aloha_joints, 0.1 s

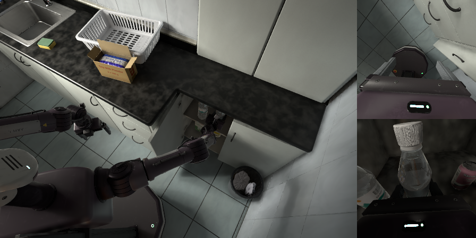R joints 55 78 -120 61 26 -29 127, 449 -785 557, 66 -67 -34, -71 -70 0, 58. L joints 152 -6 -126 108 -27 46 -149, 369 -70 798, 0 0 -100, 0 -100 0, 110. Torso joints 461. Camera -121 -430 1665, 48 -6 -88, -23 -97 -6
[2.660, -0.110, -2.203, 1.890, -0.477, 0.809, -2.594, 1.00, 0.957, 1.365, -2.093, 1.066, 0.448, -0.511, 2.218, 0.53, 0.461]

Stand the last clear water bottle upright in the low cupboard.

[2.660, -0.109, -2.203, 1.891, -0.477, 0.808, -2.594, 1.00, 0.952, 1.362, -2.093, 1.065, 0.454, -0.516, 2.219, 0.42, 0.462]
